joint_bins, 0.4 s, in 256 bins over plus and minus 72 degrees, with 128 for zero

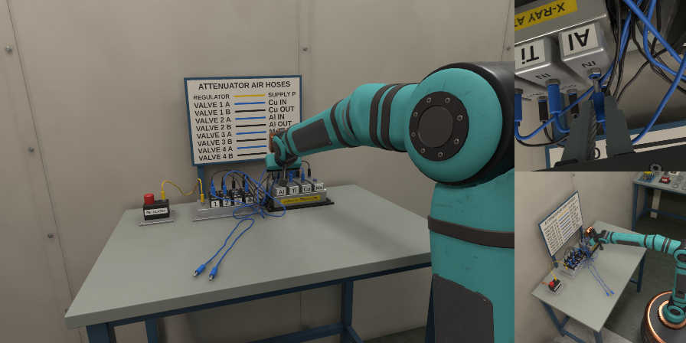R joints 2 4 101 -16 23 18, 867 -45 126, 80 -13 -59, 15 99 -1, 11. Camera -80 308 380, 93 -27 -24, -29 -96 -4

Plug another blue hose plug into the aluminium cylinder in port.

128 129 130 126 125 130 0
